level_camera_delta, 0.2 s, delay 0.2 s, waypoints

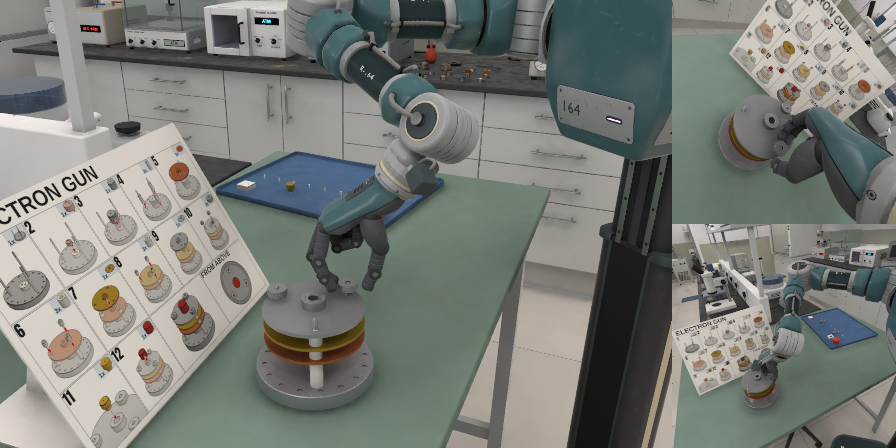R 14 400 716, 1 100 -1, -99 1 13, 30, tips 15 25 124, 23 70 125, 7 70 125, -10 40 58, -21 39 53. Base. Camera 523, 0 41 91, 100 1 0

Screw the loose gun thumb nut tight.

R500500501499409501502t500499500i500500500m500501500r500500505l500500505 B500500499
